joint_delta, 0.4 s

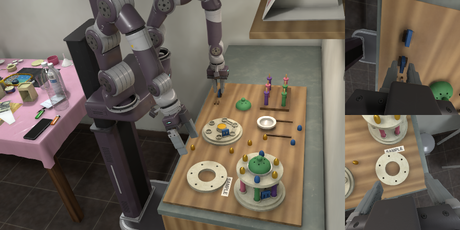R joints 22 -4 33 131 1 -4 -20, 348 -305 197, 37 -15 -92, -7 -99 13, 94. L joints 13 29 35 116 -1 0 77, 324 252 52, 0 0 -100, 100 0 0, 24. Torso joints 805. Base. Camera 673 -1109 944, -34 74 -58, 94 31 -14

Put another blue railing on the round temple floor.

R500509484509501498499500 L499498530475502498499480 T499 B500500500
